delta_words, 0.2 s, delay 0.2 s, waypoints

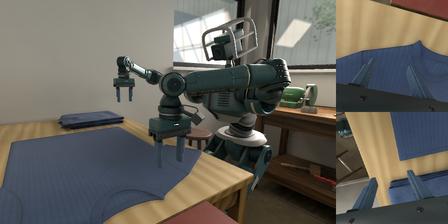R -246 140 1101, 0 100 -1, -81 0 -58, 59. L 8 231 504, -1 100 -1, -81 -1 -59, 60. Base. Camera 1101, 0 19 98, 100 -1 0

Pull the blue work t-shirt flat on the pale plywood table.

R left 70 down 40 near 50 tipaway 0 L down 18 tipaway 0 B500500500
